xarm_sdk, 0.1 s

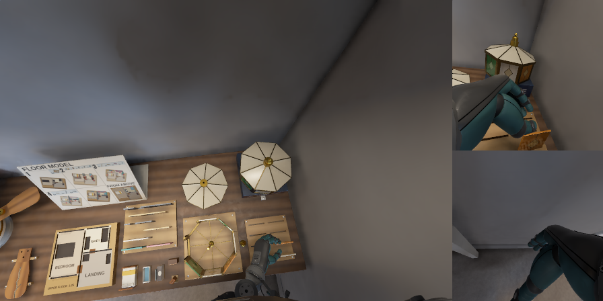R -157 -222 627, 22 31 -93, -50 -78 -38, 96, tips 15 -12 123, 21 106 124, 4 106 125, -13 107 122. L 102 -197 932, 1 -75 -66, -100 0 -1, 17, tips 15 -31 124, 21 -63 125, 4 -62 125, -12 -63 122. Base. Head -7 69. Camera 216 -7 1740, 36 -4 -93, -12 -99 0
right.set_servo_cartesian([-156.8, -221.7, 626.8, -157.8, -1.3, -32.9])
right.set_gripper_position(850)
right.move_thumb(15.0, -12.1, 123.1)
right.move_index(21.1, 105.7, 124.2)
right.move_middle(4.0, 106.4, 125.3)
right.move_ring(-12.5, 106.7, 121.6)
left.set_servo_cartesian([102.2, -197.1, 932.0, -179.2, -48.7, -90.6])
left.set_gripper_position(146)
left.move_thumb(15.3, -31.2, 124.2)
left.move_index(21.1, -63.0, 125.3)
left.move_middle(3.8, -62.5, 125.2)
left.move_ring(-12.2, -62.9, 121.6)
base.move(0.0, 0.0, 0.0)
head.move(-6.8, 68.7)

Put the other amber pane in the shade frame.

right.set_servo_cartesian([-156.7, -222.0, 626.8, -157.8, -1.3, -32.9])
right.move_thumb(14.9, -12.0, 123.1)
right.move_index(21.1, 105.6, 124.3)
right.move_middle(3.9, 106.3, 125.3)
right.move_ring(-12.6, 106.7, 121.6)
left.set_servo_cartesian([102.0, -205.1, 923.0, -180.8, -48.5, -89.4])
left.set_gripper_position(145)
left.move_thumb(15.1, -30.9, 124.0)
left.move_index(21.2, -62.9, 125.3)
left.move_middle(3.8, -63.4, 125.3)
left.move_ring(-12.1, -63.0, 121.6)
base.move(0.0, 0.1, 0.0)
